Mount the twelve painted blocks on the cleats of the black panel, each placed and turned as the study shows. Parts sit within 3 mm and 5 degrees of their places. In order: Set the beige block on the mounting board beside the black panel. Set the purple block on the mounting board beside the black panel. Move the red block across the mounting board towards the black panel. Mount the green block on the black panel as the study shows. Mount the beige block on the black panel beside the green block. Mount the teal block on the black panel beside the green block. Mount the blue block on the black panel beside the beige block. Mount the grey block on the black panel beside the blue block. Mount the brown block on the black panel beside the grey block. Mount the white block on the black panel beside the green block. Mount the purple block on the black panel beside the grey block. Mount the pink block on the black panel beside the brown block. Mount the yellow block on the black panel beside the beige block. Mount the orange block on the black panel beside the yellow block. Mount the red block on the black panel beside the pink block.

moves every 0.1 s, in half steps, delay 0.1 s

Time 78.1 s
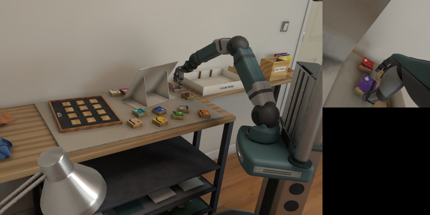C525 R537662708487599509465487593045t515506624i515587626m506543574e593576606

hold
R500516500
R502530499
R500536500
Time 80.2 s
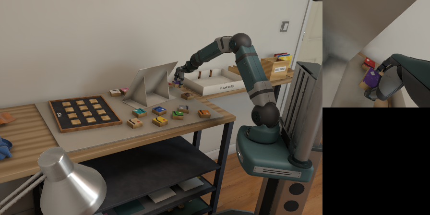C525 R538659700486599510463485592033t515513624i515579626m506543567e595571601

R490496375497488499500
R486498375497486499500
R481498378499484498500m500501498
R475500381499482498500
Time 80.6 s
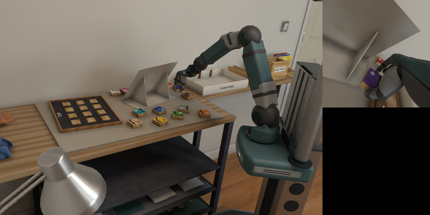C525 R537658674485599509456485589033t515513624i515579626m506543565e599560585

R469500382497482499500
R464500385497480499500
R460502387498478501500
R455502390498478501500
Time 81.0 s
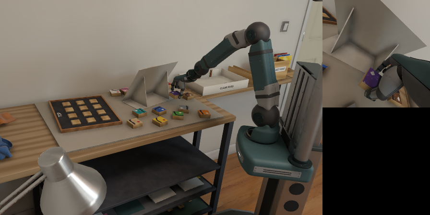C525 R531658650485599507444486582033t515513624i515579626m506544563e602555572

R451502390497476499500
R444504391497474499500
R439504394498474501500
R435504399500474500500
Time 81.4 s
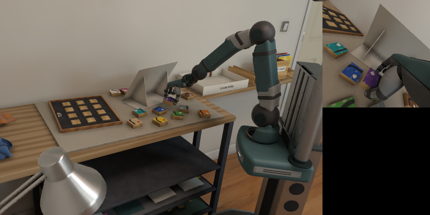C525 R524658630484599504432486572033t515513624i515579626m506544563e604553565

R430504399500472500500
R426504399498472501500
R421504402498474501500
R416504407498474501500
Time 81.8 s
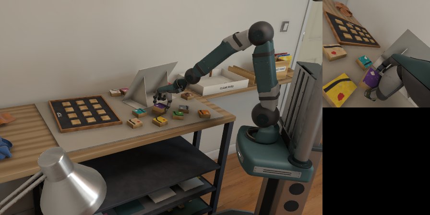C525 R509659606484599501418486556033t515513624i515579626m506544563e601553562

R413504409498474501500
R407504410498476501500
R403504412498478501500
R399504416498478501500
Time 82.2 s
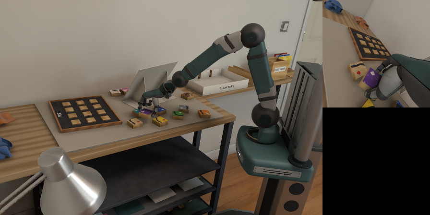C525 R494660590484599498410486542033t515513624i515579626m506544563e591556560

R398504419500480500500
R399512425500482500500
R407522435498486501500
R433536453498490501500
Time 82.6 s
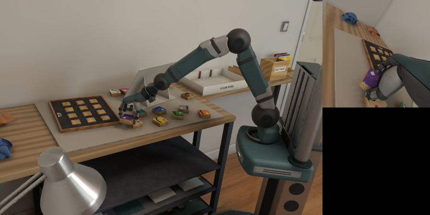C525 R470661572486599495404487526033t515513624i515579626m506544563e577562558

R459542472
R482536487499498503500
R493524495t501509499i501492499
R499512498t500503500i500497500
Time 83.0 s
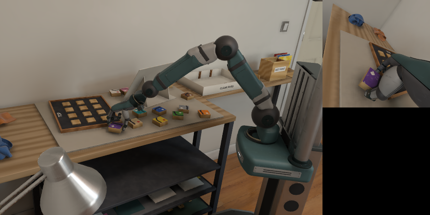C525 R461668565486599494403488522033t515513624i515579626m506544563e567569557

Rt500499500i500501500
Rt500497500i500503500
Rt500495500i500505500
Rt500492500i500508500m500499505
Rt501492500i500506500m500500506
